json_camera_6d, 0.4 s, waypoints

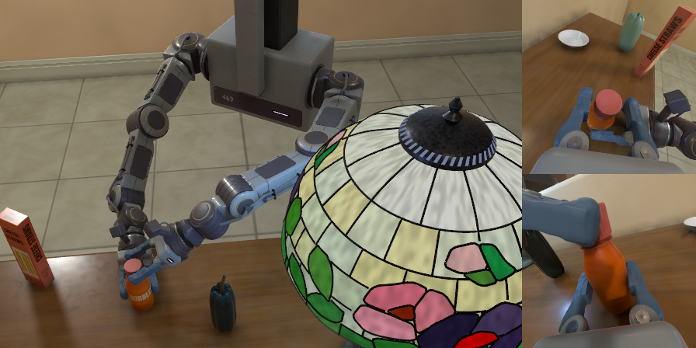R -252 237 1141, 26 69 -67, -97 18 -18, 45. L -250 182 1090, -84 52 12, -30 -63 71, 44. Base. Camera 983, -1 -74 -67
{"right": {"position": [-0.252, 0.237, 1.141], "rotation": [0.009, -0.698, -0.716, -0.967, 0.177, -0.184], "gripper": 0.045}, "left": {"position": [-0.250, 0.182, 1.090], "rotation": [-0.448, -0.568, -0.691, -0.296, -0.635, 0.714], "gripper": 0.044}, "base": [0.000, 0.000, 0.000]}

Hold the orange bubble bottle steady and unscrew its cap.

{"right": {"position": [-0.252, 0.236, 1.141], "rotation": [0.011, -0.698, -0.716, -0.967, 0.176, -0.187], "gripper": 0.037}, "left": {"position": [-0.250, 0.182, 1.090], "rotation": [-0.458, -0.606, -0.651, -0.180, -0.654, 0.735], "gripper": 0.026}, "base": [0.000, 0.000, 0.000]}
